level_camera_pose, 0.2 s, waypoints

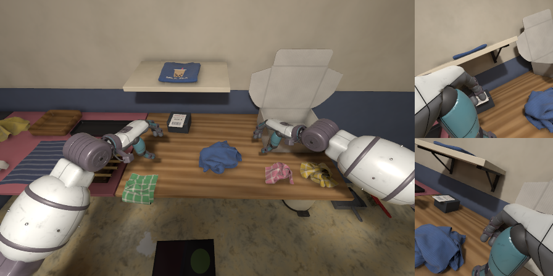R 232 565 577, -34 93 17, -26 -27 93, 52, tips 21 21 153, 30 93 155, 6 95 155. L -200 500 502, 31 89 35, -16 41 -90, 70, tips 21 -13 153, 30 -103 155, 6 -103 155. Base. Head 0 43. Camera 1504, 0 68 73, 100 0 0
R558641394466593517474473593052t500500500i500500500m500500500 L450625376531589535484541410070t500500500i500500500m500500500 B500500500 E500500

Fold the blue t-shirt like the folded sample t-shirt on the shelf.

R561643397466593515473475593050t500501500m500499500 L450625375531589534484541410070 E499500
